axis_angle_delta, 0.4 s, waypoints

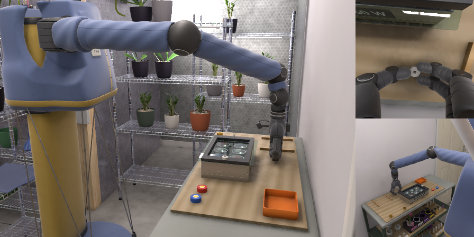R 979 -126 19, 0 0 -100, 6 100 0, 11, tips 0 -19 159, 15 13 160, -15 15 161. Base. Camera 870 -1510 551, -21 94 -26, 98 22 -1

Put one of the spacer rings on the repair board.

position: 0.0 0.0 -0.1; rotation: -0.08 0.87 0.49 0.1; gripper: 2.2; thumb: 0.0 -0.6 0.0; index: 0.0 0.7 0.0; middle: 0.0 0.6 0.0
base: 0.0 0.0 0.0
